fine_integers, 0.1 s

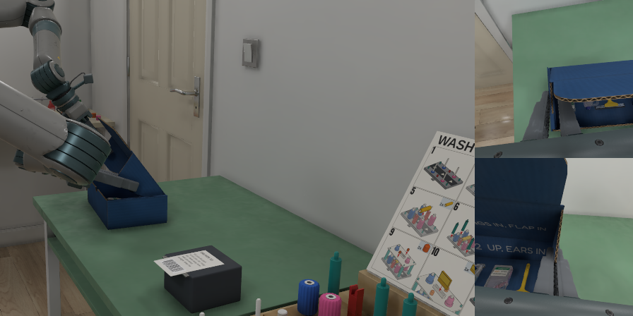R 614 -63 869, 93 -3 -37, -4 -100 -3, 3. L 597 152 914, 59 0 -81, 5 -100 3, 14. Base. Camera 233 -1454 1298, 42 87 -24, 90 -43 4
61404,-6292,86871,-25923,865,-17660,262,59670,15165,91371,29689,853,9684,1415,0,0,0

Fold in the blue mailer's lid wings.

61372,-6332,86888,-25889,868,-17752,465,57676,16469,94788,29819,-298,9369,1415,-5,-5,0
